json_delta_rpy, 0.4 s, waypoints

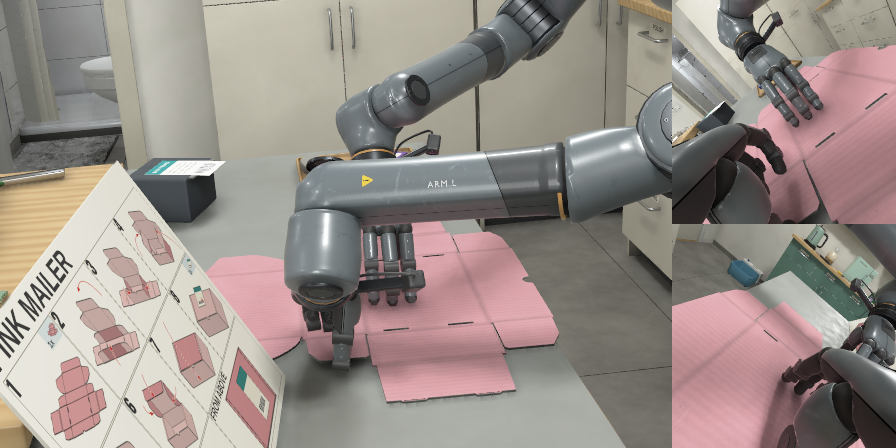R 482 -23 795, 2 6 -100, -1 100 6, 96, tips 17 -18 119, 29 106 123, 6 104 125, -18 107 121. L 563 150 793, 0 -21 -98, -2 98 -21, 28, tips 16 -15 109, 27 -75 109, 6 -44 75, -13 -40 66. Base. Camera 585 1178 1321, -2 -94 -35, -100 5 -7

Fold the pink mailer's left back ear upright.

{"right": {"position": {"x": -0.8, "y": -5.2, "z": -12.7}, "rotation": {"roll": -2.5, "pitch": 0.8, "yaw": -0.2}, "thumb": {"thumb_x": 0.2, "thumb_y": 0.9, "thumb_z": 0.0}, "index": {"index_x": 0.0, "index_y": -0.4, "index_z": 0.1}, "middle": {"middle_x": 0.0, "middle_y": -5.1, "middle_z": 2.0}, "ring": {"ring_x": 0.0, "ring_y": -0.1, "ring_z": 0.0}}, "left": {"position": {"x": 0.4, "y": -5.4, "z": -1.0}, "rotation": {"roll": -0.4, "pitch": 0.3, "yaw": -0.2}, "grip": 0.11, "thumb": {"thumb_x": 2.6, "thumb_y": -8.8, "thumb_z": -2.9}, "index": {"index_x": 0.1, "index_y": 0.0, "index_z": 0.0}, "middle": {"middle_x": 0.0, "middle_y": 0.5, "middle_z": 0.1}, "ring": {"ring_x": 0.1, "ring_y": -0.5, "ring_z": 0.3}}}
